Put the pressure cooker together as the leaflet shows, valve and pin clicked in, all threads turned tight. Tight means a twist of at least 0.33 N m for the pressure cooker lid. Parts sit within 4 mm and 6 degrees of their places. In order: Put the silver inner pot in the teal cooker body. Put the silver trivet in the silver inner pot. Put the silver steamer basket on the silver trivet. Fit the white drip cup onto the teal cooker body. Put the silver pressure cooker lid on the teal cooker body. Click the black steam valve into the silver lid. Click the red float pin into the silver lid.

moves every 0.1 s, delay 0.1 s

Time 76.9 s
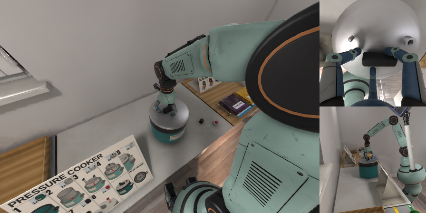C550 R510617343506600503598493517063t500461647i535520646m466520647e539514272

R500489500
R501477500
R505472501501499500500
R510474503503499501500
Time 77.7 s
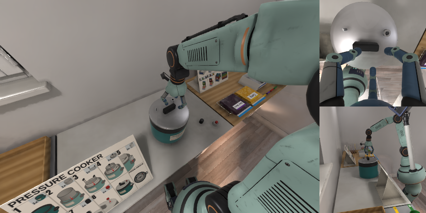C550 R521603345502599515598495519063t500461647i534519646m466520647e545511261

R546499508517498501500
R548503509516498499500
R549508510511499497500
R550513511506499495500
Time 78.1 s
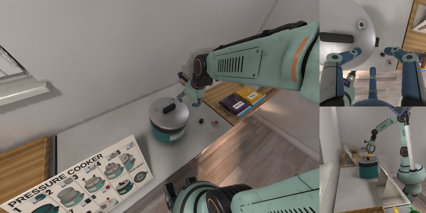C550 R543603350501592538597491520062t500461647i534519646m466520647e548509248

R548519511503499495500
R545525510501499495500
R541531509499499495500
R537536508497499496500
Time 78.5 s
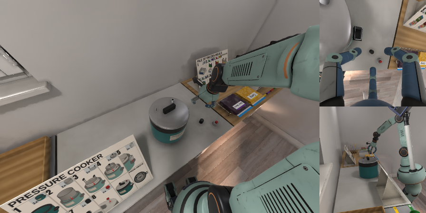C550 R563613354506592540596484522062t500461647i534519646m466520647e548510257

R533541508493499498500
R528545507490499499500
R522548506487499500500
R517549505485498502500
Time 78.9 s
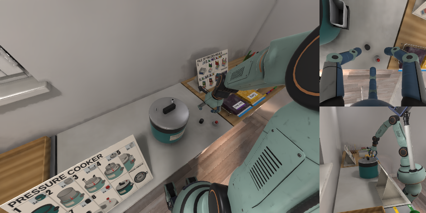C550 R574630357507595529596485526062t500461647i534519646m466520647e552513271

R512548503487498503500
R507545502490499502500
R504534501494499501500
R502522500497499501500
